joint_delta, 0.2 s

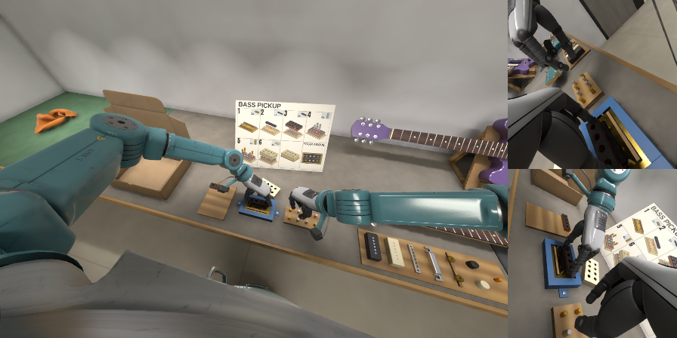R joints 86 33 -118 116 31 -43 68, 396 -48 933, 0 0 -100, 70 71 0, 12, tips 15 28 124, 16 65 125, 6 44 74. L joints 77 31 -114 82 119 -30 -64, 434 90 865, 0 -1 -100, -1 100 -1, 58, tips 15 4 125, 15 -93 127, 6 -45 63. Torso joints 403. Base. Head 16 50. Camera 113 21 1455, 61 18 -77, 27 -96 0

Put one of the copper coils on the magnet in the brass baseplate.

R500500500500500500500501t500500500i499500500m500500500 L501500499500500500501501t500502500i500497499m500501500 B500500500 E499500
